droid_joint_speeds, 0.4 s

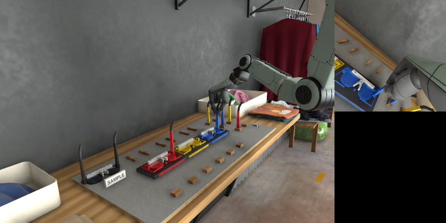R joints 11 9 99 22 -71 -35, 635 -15 124, 11 0 -99, 91 39 10, 0, tips 22 45 148, 22 67 151, 8 54 76, -14 52 67. Torso joints 774. Base. Camera -265 715 436, 86 -44 -26, -47 -88 -5

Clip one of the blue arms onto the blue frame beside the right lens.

[0.00, 0.01, 0.03, -0.01, -0.03, 0.02, 1.00, -0.013, -0.090, 0.039, -0.020, 0.095, 0.047, 0.000, 0.000, 0.000, 0.000, 0.000, 0.000, 0.000, 0.000, 0.000, 0.000]
